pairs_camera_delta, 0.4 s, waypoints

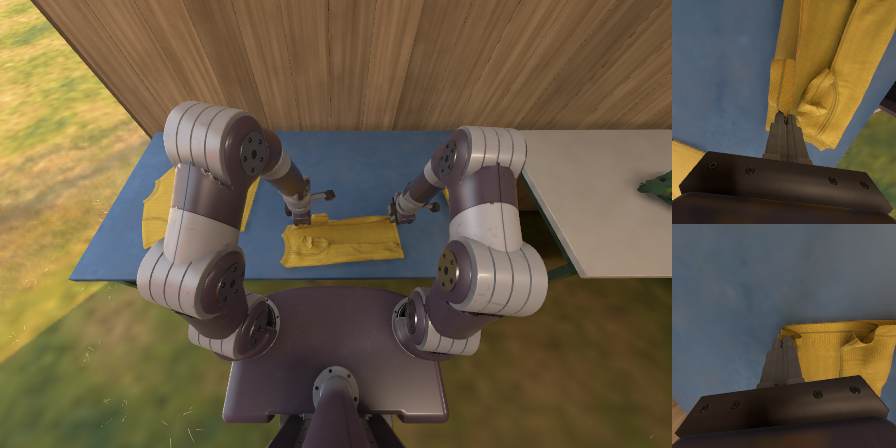R 215 -26 815, -2 25 97, 10 96 -25, 2. L -102 -12 751, 0 37 93, 10 93 -36, 4. Base. Head 0 60. Camera 751, 0 -50 -87

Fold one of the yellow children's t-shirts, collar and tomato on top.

R: position x=+1 y=+14 z=+3 rotation rx=+4.5 ry=-0.3 rz=+0.2 grip=+1 | L: position x=+2 y=+33 z=+6 rotation rx=+2.7 ry=-0.1 rz=+0.1 grip=-4 | base forward=+0 left=+0 turn_left=+0.0
